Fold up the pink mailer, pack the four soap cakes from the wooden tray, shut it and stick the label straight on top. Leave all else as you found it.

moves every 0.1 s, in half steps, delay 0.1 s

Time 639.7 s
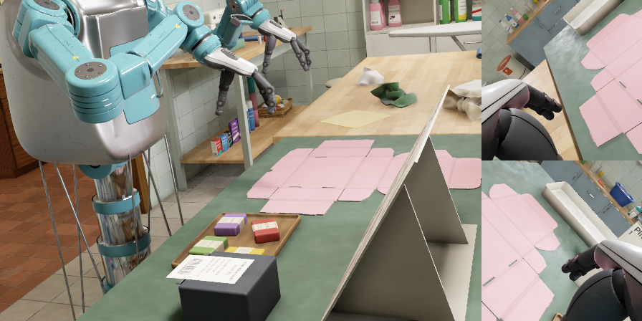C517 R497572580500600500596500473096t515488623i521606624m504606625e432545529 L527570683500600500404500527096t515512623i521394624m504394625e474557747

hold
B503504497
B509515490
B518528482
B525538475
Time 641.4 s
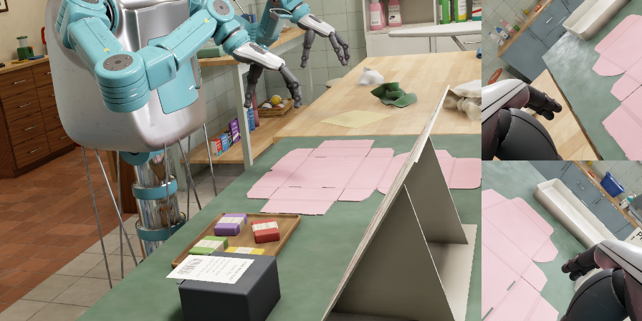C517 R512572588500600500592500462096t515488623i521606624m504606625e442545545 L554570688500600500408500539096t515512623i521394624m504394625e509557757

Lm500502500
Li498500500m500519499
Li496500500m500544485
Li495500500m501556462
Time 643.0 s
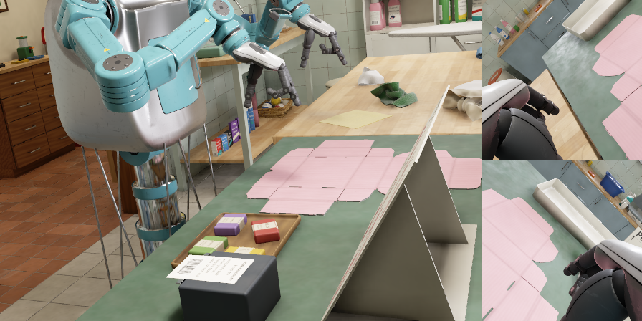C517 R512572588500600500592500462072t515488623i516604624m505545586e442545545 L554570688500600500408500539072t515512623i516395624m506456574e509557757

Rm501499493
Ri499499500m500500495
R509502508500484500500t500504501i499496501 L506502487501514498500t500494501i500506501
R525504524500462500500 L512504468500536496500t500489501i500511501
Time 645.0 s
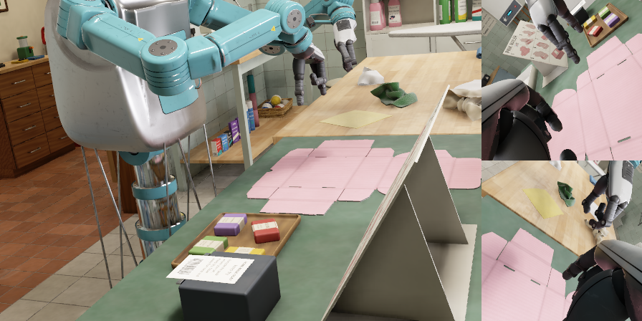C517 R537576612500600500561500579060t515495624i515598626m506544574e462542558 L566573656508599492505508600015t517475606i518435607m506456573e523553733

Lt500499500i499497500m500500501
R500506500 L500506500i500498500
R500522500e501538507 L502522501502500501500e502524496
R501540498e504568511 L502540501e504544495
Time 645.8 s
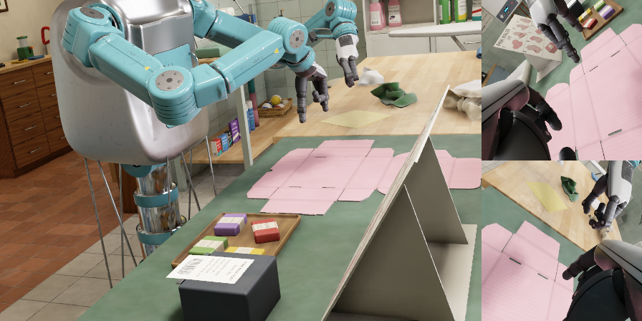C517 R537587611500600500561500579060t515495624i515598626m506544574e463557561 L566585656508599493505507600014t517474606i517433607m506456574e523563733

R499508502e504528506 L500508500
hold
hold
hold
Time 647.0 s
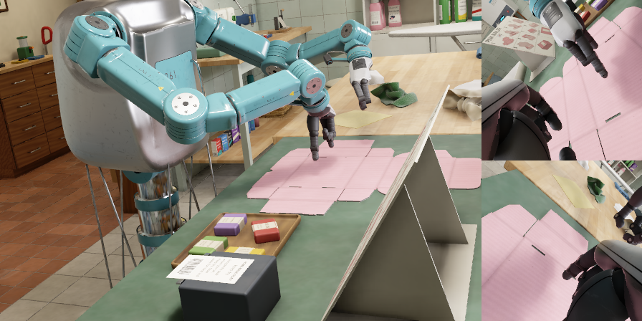C517 R541613619499600500547500588061t515495624i515598626m506544574e466571571 L574600652508599488513511599014t517474606i517433607m506456574e524570727

R501544503 L531550485497510497500
R498536499499500497500 L531550485496508498500
R498532499 L528548486496506498500
R500520500 L517530492
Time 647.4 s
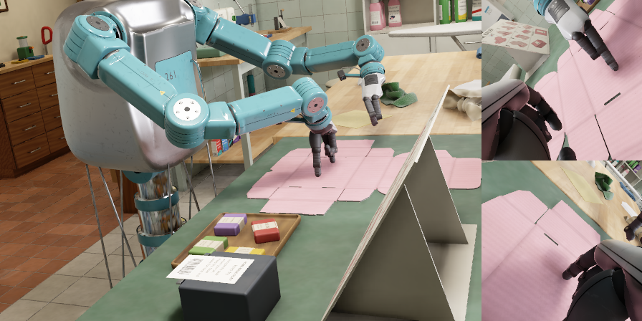C517 R541622619500600500546500589061t515495624i515598626m506544574e466574574 L580611649508598485519513597014t517474606i517433607m506456574e525569719

L508510497499502497500
L504502500
R499516497i500502499 L502502501500500500500
Rt499502500
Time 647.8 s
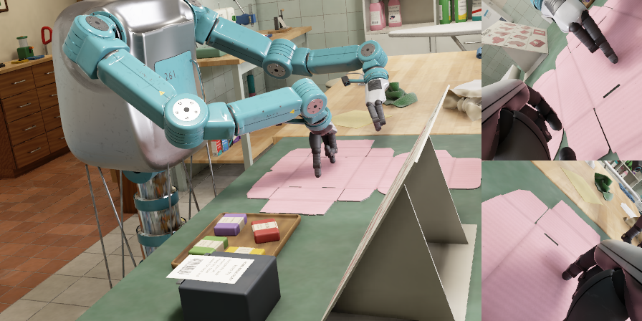C517 R542622619501600501546499589062t516494624i515597626m506544574e466574575 L582613648509598484521514597014t517474606i517433607m506456574e526568715

Rt499502501
L503506499
R499522497t498503501i500502500 L503528499
R499526497 L503552499
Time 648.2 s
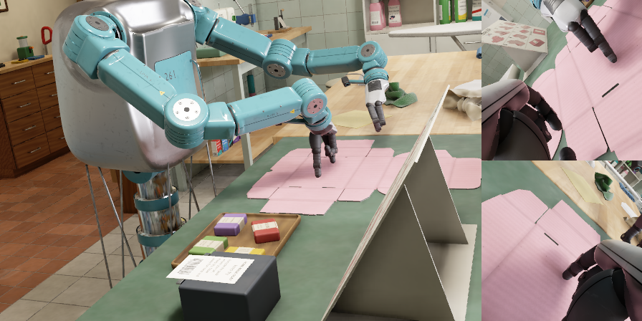C517 R542622619501600500546499589061t516494625i515598625m506544574e466574575 L582614648509598484521514597014t517474606i517433607m506456574e526568715

R499528497i500503500 L502558501
L503550499
Rt498504500 L503534497
Rt498503501i500502500 L501518494
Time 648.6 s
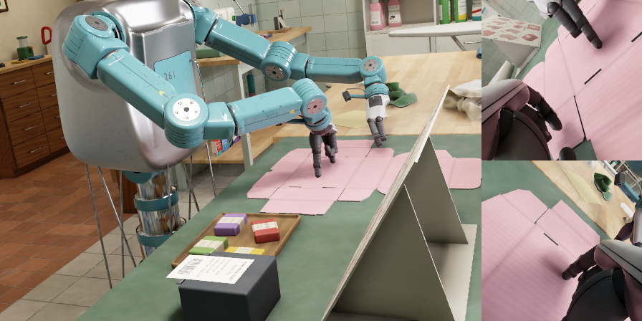C517 R542622620501600501546499589062t516493624i515598626m506544574e466574575 L582625648509598484521514597014t517474606i517433607m506456574e525569711

Rt499506501i500496500m500500499 L498506484
Rt499509502i500493501m500500497 L494504478
Rt499513502i500489501 L496502483
Rt499515502i500488502m500500497
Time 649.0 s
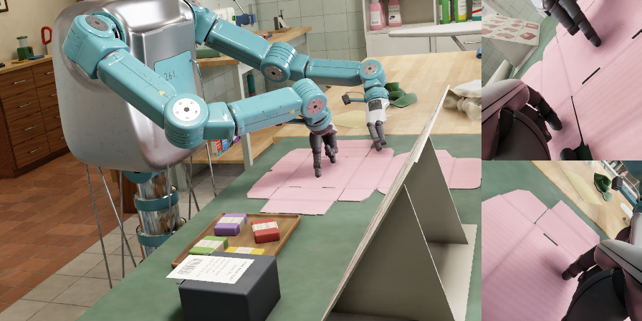C517 R542622620501600501546499589062t516493624i515597626m506544572e466574575 L581626646510598484521514597015t517475606i517433607m506456574e524569709

Rt499514502i500490502m500500497 L498496490497500501500t501498500
Rt499512502i500491501m500500497 L498488490495500502500
Ri500492501m500500497 L500482491489500504500
Rm500500497 L500480491483500504500t502496498
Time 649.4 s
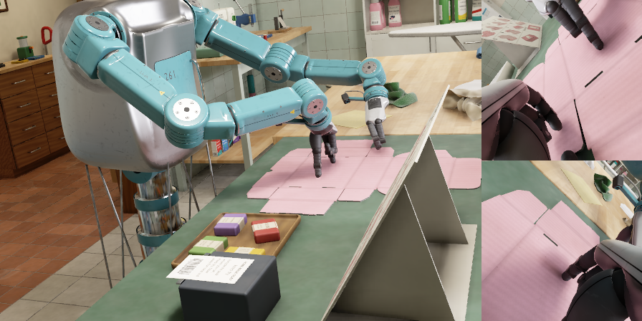C517 R542622620501600501546499589062t516493624i515596626m506544569e466574575 L581624646509598482521516597017t516476608i517433607m506456574e524570710

Rt499511502m500500497 L498476488481500505500
Rt499510502i500493501m500500497 L496472485481500505500t502495497
Ri500494501m500500497 L493466480482500505500t502494497
Rt499509502m500501498 L490464472484500506500
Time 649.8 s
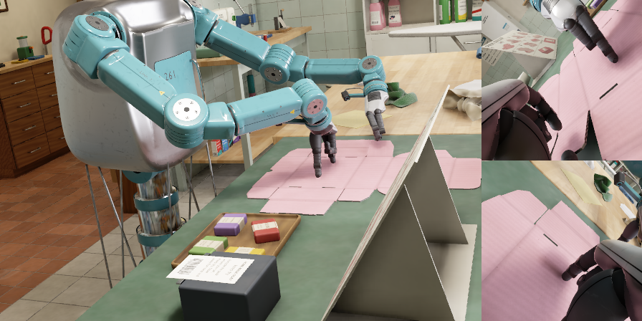C517 R542622620501600501546498589063t516492624i515596626m506544565e466574575 L580619645507595470520528594017t517476607i517433607m506456574e524571712

L484464461487500505500t502494498
L481468453490500502500t502495498
L477478442t502496500
Rt499510501i500493501 L475490437500500500500t502498501
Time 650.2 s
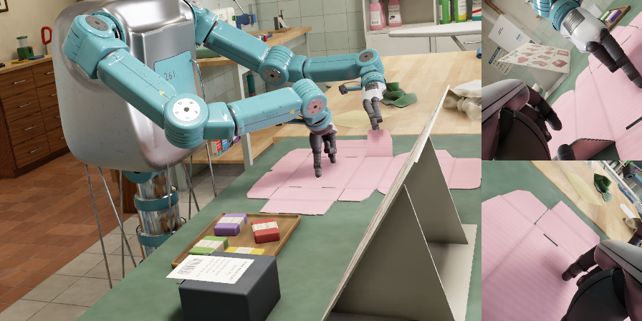C517 R542622620501600501546498589063t516493624i515596626m506545563e466574575 L577610637505592462519536591011t517471603i517433607m506456574e523572712

L473504436506500501500t501500503
Rt499511502 L475520437512500498500t501503504
Rt500510502 L479530443516500498500t500504503
Rt499509502i500495501 L483536449517500496500
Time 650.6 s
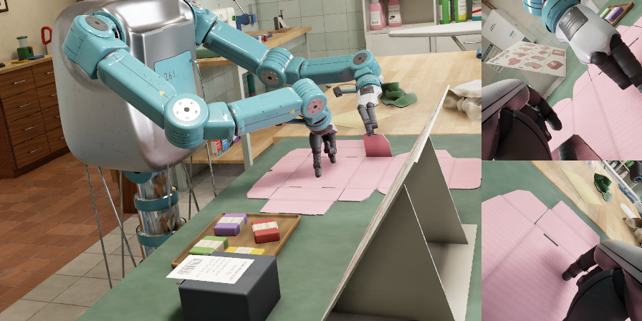C517 R542622620501600501546499589063t516493624i515597626m506545563e466574575 L572611624506594468520531593011t519470606i517433607m506456574e522572706

Rt499508501i500496501m500500501 L487542460515500496500t499503501
Rt499507501m500499502 L491546470510500498500t499502501
L495540481504500500500t499502501
Rm500499502 L497532486503500499500
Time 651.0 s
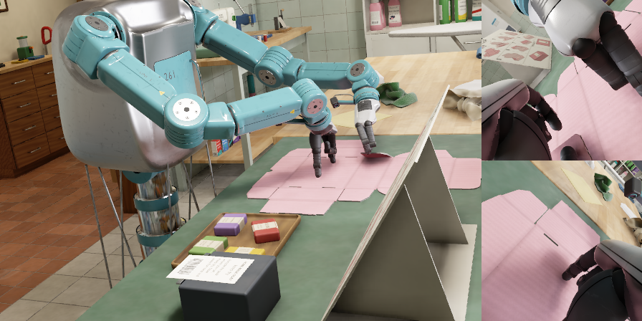C517 R542622620501600501546499589063t516493624i515597626m506544565e466574575 L569620617507597477520521596014t518473607i517433607m506456574e520571697

Ri500497500 L501520494
Rt499506501m500500502 Lt499501500
hold
Ri500498501m500500502
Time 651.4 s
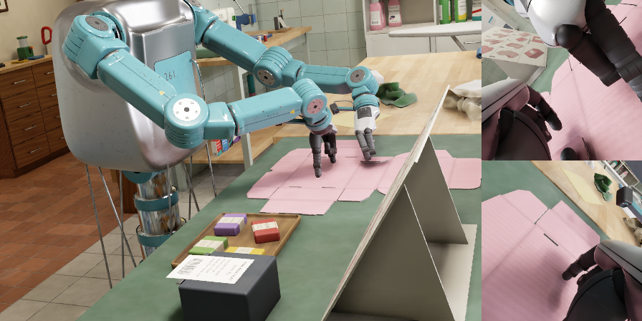C517 R542622620501600501546499589063t516493624i515597625m506544567e466574575 L568623616508597477521521596015t517474607i517433607m506456574e520570694

Rt499505501i500499501m500500502
Rm500500502
Rt499504501m500500502 Lt500499499
Rt499506501i500498500
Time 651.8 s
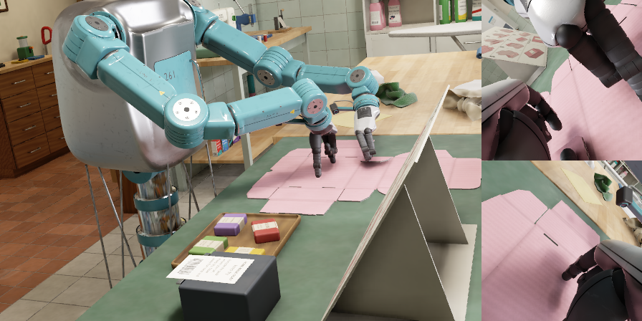C517 R542622620501600501546499589062t516493624i515597626m506544569e466574575 L568623616508597477520521596015t517475607i517433607m506456574e520570694

Rt499507501i500497500
Rt499508501i500496500m500500498 L505504498
hold
Rt499506502i500497501 L503504497
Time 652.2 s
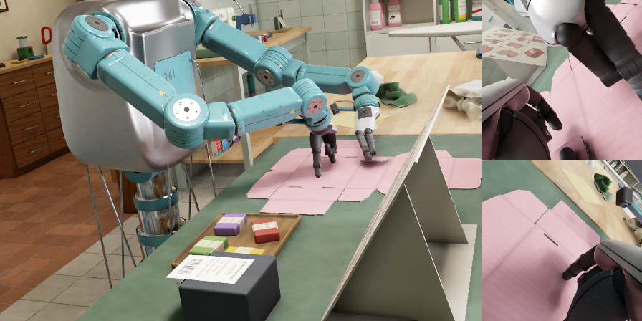C517 R542622620501600501546499589063t516493624i515597625m506544569e466574575 L568623616508597477520521596014t517474606i517433607m506456574e520570694

Rt499506501i500498500
Rt499505501i500499500m500500501
Rm500500502 Lt501500501
Ri500499501 L509480510500502504500
Rt499504501m500500502 L516442529500508509500
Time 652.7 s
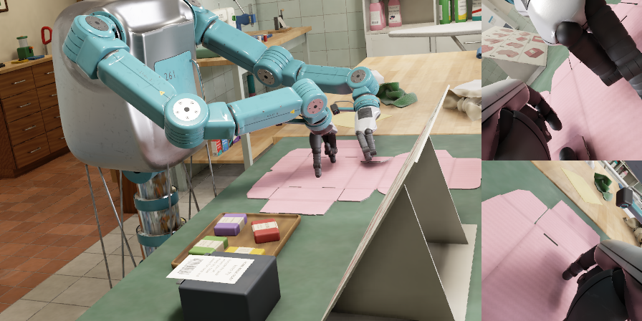C517 R542622620501600501546499589063t516493624i515597625m506544569e466574575 L568623616508597477520521596014t517474606i517433607m506456574e520570694

L520416550502512510500
Ri500499500m500500502 L513416565503512512500e531472548
Rt499506501i500498500m500500501 L501436579504510511500e522492566
Rt499507501i500496500m500500499 L482466592506508507500e505522589
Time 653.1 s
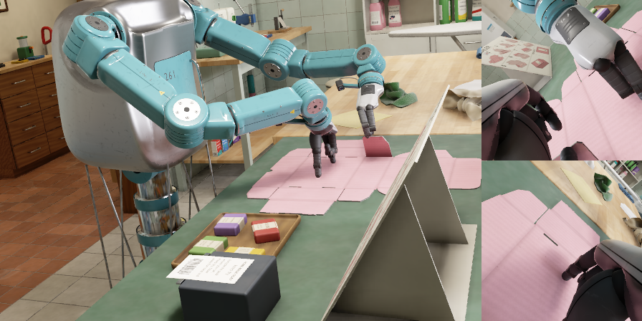C517 R542622620501600501546499589062t516493624i515597626m506544571e466574575 L571608625500598478526521594014t518474607i517433607m506456574e525565701

Rm500500498 L466492603507506505500
Rt499506501i500498501m500500498 L459502604505504504500
L450512596505502504500
Rt499505501i500499500 L435526581505502504500
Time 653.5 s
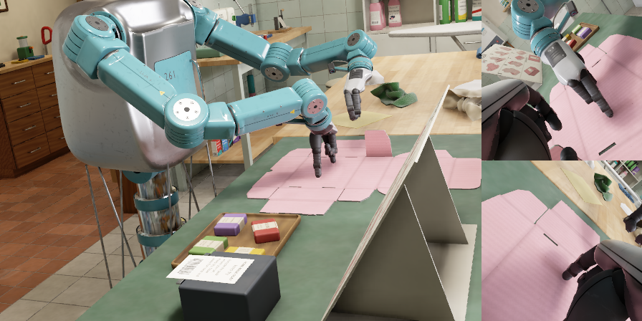C517 R542622620501600501546499589063t516493624i515597625m506544570e466574575 L564603646497598482529518594014t518474607i517433607m506456574e523572721

Rt499504501m500500501 L421540566
Rt499505501i500498500 L413548554504502502500
Ri500499500 L415554546
R496528494t499505501 L422556540504500502500
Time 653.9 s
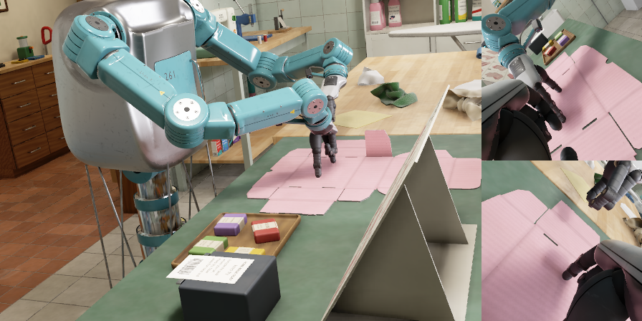C517 R542622620501600501546499589063t516492624i515597625m506544570e466574575 L548610661496599485530515594014t518474607i517433607m506456574e513580740

Rt499504501m500500501 L442560529
Ri500500501 L472566514
Rm500500502 L492556503
L499534497
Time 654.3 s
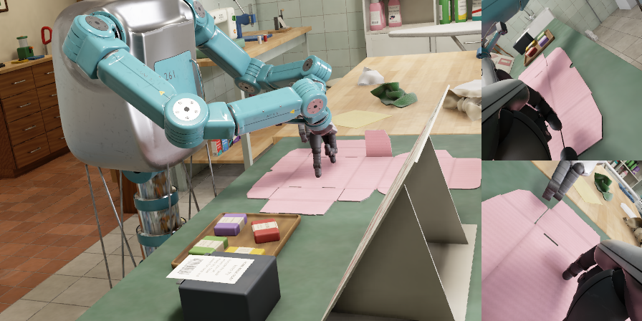C517 R542622620501600501546499589062t516493624i515597626m506544571e466574575 L536622667496599486529514595014t518474607i517433607m506456574e503584749

Rt499505501i500498500 L500514489
Rt499510502i500493501m500500498 L496506479
Rt500514502i501489501m500500497 L494504478
Rm500500497 L497504488t499500500
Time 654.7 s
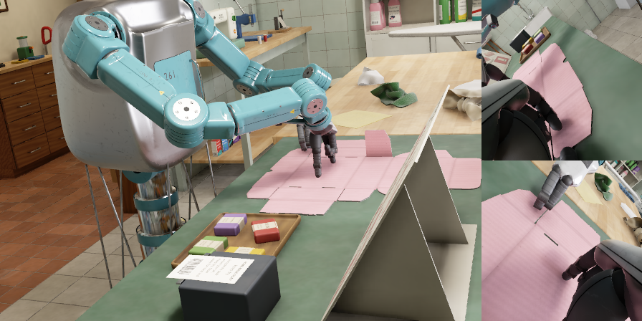C517 R542622620501600500546499589062t516493624i515597626m506544572e466574575 L535626666496599487530514594014t518474606i517433607m506456574e502585748

Rt500513502i501490501m500500497 L496502489
Rt499512501i500492501m500500497 L498494490497502503500t499498499
Rt499510501i500494501m500500497 L498488490492502503500
Rt499508501i500495501m500500497 L500480491485500504500t500496498
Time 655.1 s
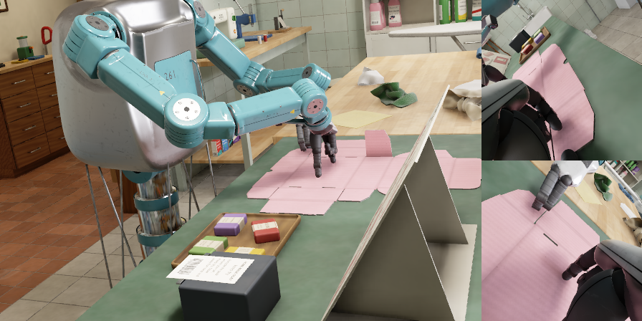C517 R542622620501600501546499589062t516493624i515597626m506544568e466574575 L534626665496599486530514594016t517476608i517433607m506456574e502585747

Rt499507502i500497501m500501499 L500476491482500505500
Rt499505501i500498500m500500501 L498472488482500507500t500495497
Ri500499500m500500503 L496468483482500507500t500494497
Rm500499503 L493464475482500505500
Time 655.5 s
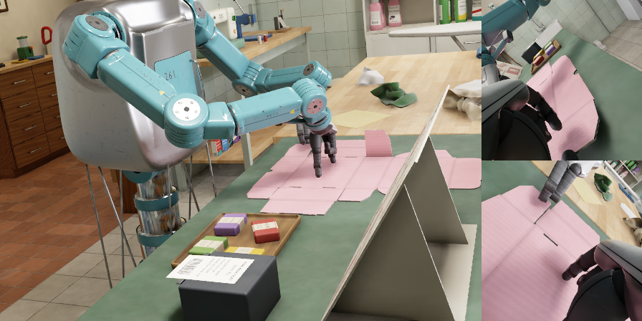C517 R542622620501600501546499589062t515493624i515597626m506544566e466574575 L534621664493597476529525592017t517476607i517433607m506456574e501586749

Rt500504501m500500503 L488464467485500504500
Ri501500501m500500503 L484466456489500506500t500494498
L482472446494502504500t500495500
Rt500503501m500500502 L479482438
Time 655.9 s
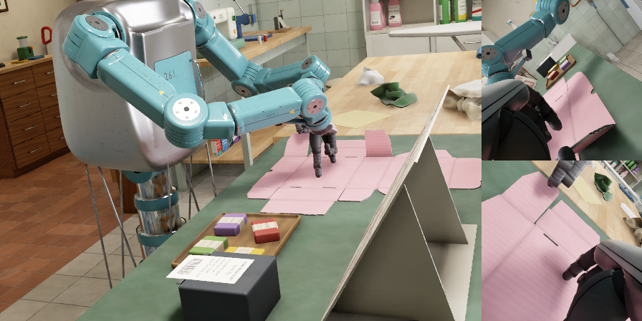C517 R542622620501600501546499589062t515493624i515597626m506544570e466574575 L532612659490593466528536589013t517473603i517433607m506456574e501586748

Rt500505501i500498500 L476496435504500500500t500500503
Rt500508501i500494500m500500499 L476510435510500498500t499503504
Rt500511502i500492501m500500497 L477522438512500497500t499504503
L480532446516500494500t500503502
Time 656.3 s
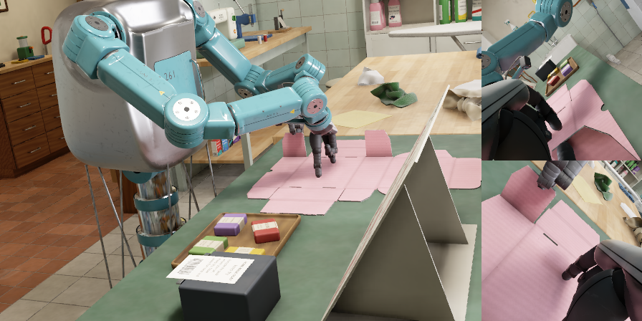C517 R542622620501600500546499589062t516494624i515597626m506544571e466574575 L526610646490594469529533590010t517470605i517433607m506456574e503588739

Rt500508501i500495501m500500497 L485540454516500494500t500503502
Rt500507501i501496501m500500497 L489544465512500497500t500503501
L493542475507500499500
Rt499506501i500497501m500500499 L496536485
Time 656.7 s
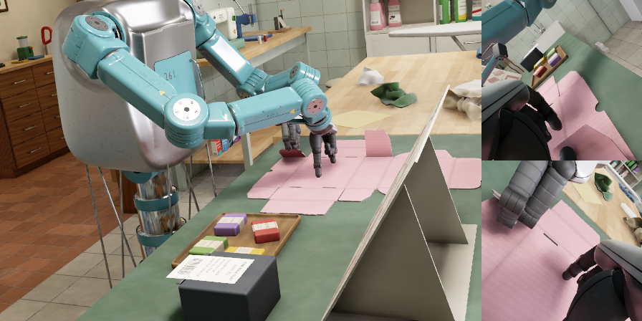C517 R542622620501600500546499589062t516494624i515597626m506544567e466574575 L523618637493598479530522593013t517473607i517433607m506456574e504590730

Rt499505501i500498500m500500502 L498526490
Rt499504501m500500503
Ri500499500m500500503
Rm500500502
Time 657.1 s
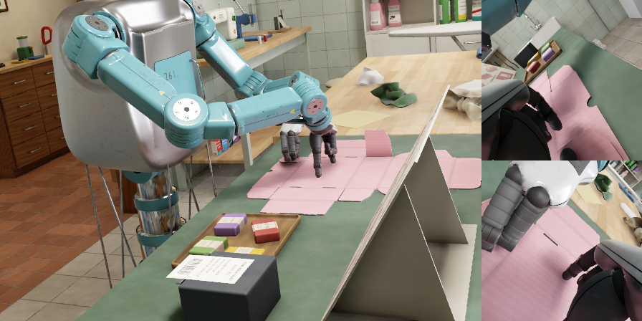C517 R542622620501600500546499589062t515493624i515597625m506544568e466574575 L522623635493598480530521593015t517474607i517433607m506456574e503591728

Rt500503501m500500502
Rm500500502 Lt501500500
Rm500500502
Rt499505501i500498501m500500501 L506496502
Rt499506501i500497501m500500499 L512466518
Rt499507501i500496501m500500497 L518432534500498500500
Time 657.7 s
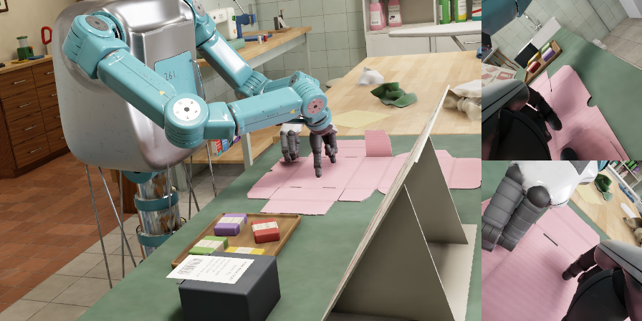C517 R542622620501600501546499589062t516493624i515597626m506544572e466574575 L522623635494598480530521593015t517474607i517433607m506456574e503591728

Rt500510501i501493501 L526418546t500499499
Rt500511501i501492501m500500497 L532424553502494501500
Rm500500497 L548448560502486501500
Rt499509502i500494501m500500497 L562474568504478502500
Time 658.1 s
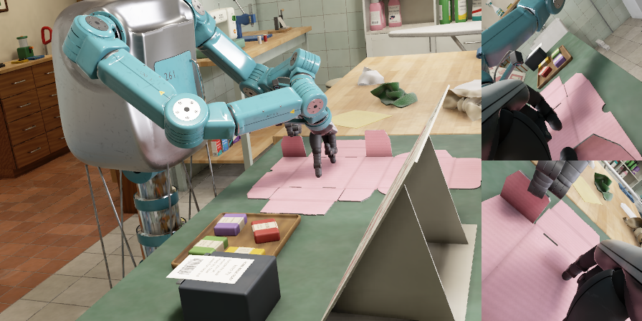C517 R542622620501600501546499589062t516493624i515597626m506544568e466574575 L526607644495598480528521594014t518474606i517433607m506456574e508586736

Rt500507502i500495501 L570492574504474502500
Rt500506501i500497500 L572498575504474502500
Rt499505501m500500501 L573504573503472499500
Rt499506501i500497501m500500502 L570512570504472500500
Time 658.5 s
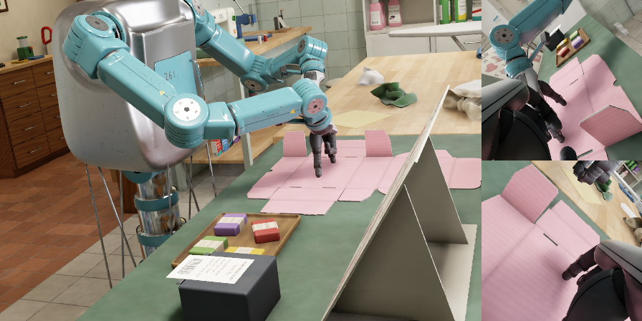C517 R542622620501600501546499589062t516493624i515597626m506544566e466574575 L540603660497598481511519598014t518473606i517433607m506456574e508581747

Rt499505501i500498501 L563534566504474500500
Rm500500503 L554556561504476500500
Rt500504501 L548572551504480500500
Rt500505501 L539576541506484501500e480516502
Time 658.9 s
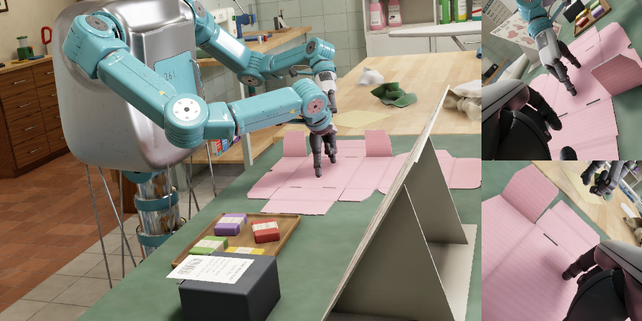C517 R542622620501600500546499589062t515493624i515597626m506544568e466574575 L553610674501599483492517598014t518473606i517433607m506456574e504579755

L524572526504490500500
Rt500506501i501497500 L509562508
Rm500500499 L503542499
Ri500497501 L501522494
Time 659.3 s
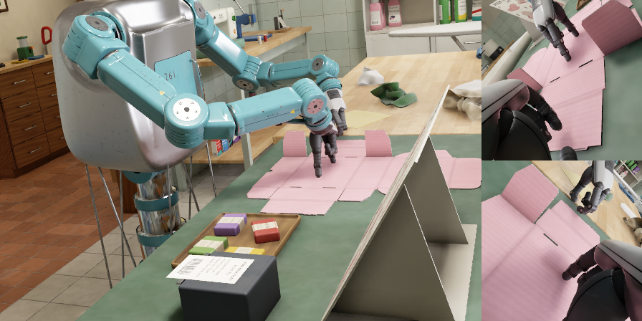C517 R542622620501600500546499589062t515493624i515597626m506544569e466574575 L558624680502599486484514598014t518473606i517433607m506456574e501582755

Rt500505501i500498501 L496508483
L492502477500498500500
Ri500499500m500500501 L493502480
Ri500498500 Lt501499500
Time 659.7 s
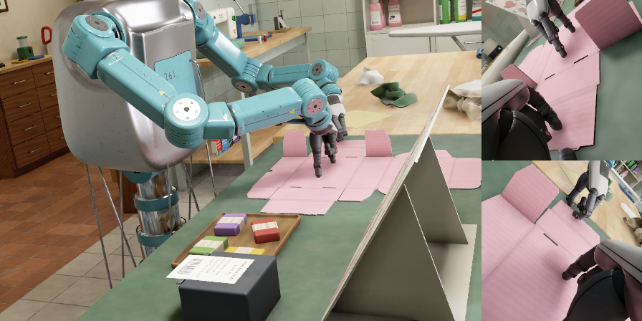C517 R542622620501600500546499589062t516493624i515597626m506544569e466574575 L557626679503599487484514598015t516475607i517433607m506456574e500583753

Rt500506501
Lt503497499
Rt500505501
Rt500504501i501500500m500500501 Lt504496498
Lt505495498
Rm500500502 L497502488t505494498
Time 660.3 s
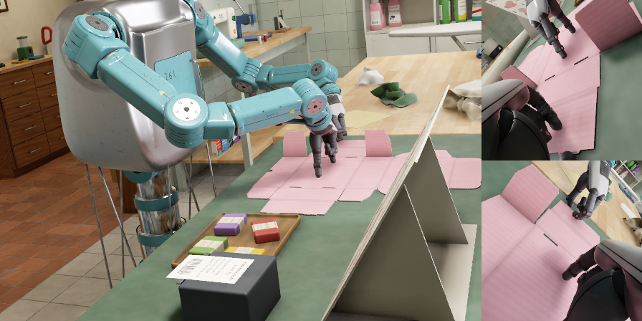C517 R542622620501600501546499589062t515493624i515597625m506544570e466574575 L557626678503599487484514598017t515477607i517433607m506456574e500583753

L497496488
Rt500503500m500500502 L497488488497500501500t505493498
Ri500501500 L498480488494500499500
L497474488489500500500t505492497
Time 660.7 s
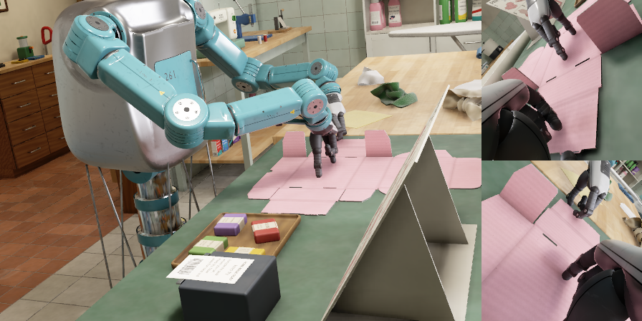C517 R542622619502600501546499589063t515492624i515597625m506544572e466574575 L557624678503599486484514598017t516477608i517433607m506456574e500583754

L496472485486500498500
Rm500500501 L495470482483500499500t505491496
L493468482481500498500
L490464478483500499500t504490496
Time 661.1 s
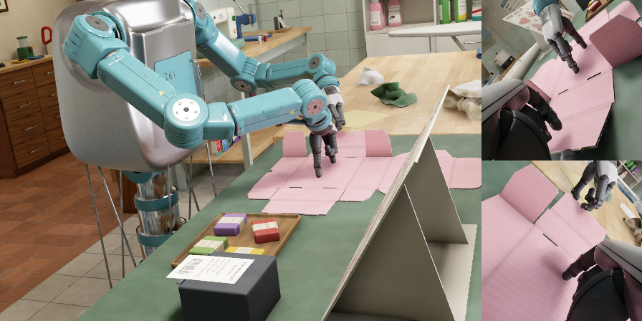C517 R542622619502600501546499589063t515492623i515597626m506543573e466574575 L557618677504597476485524596016t517475606i517433607m506456574e499583755

L490460474483498499500
L489456469485498500500t503494499
Rt500503501 L488452467487500499500t500500501
L487448460492500499500t497505503
